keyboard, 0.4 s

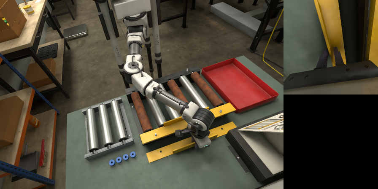R 148 741 293, 0 100 0, -30 0 96, 21. Base. Camera 768, -11 76 64, 99 15 0

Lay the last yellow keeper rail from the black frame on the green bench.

> a1 r77 w1 z3
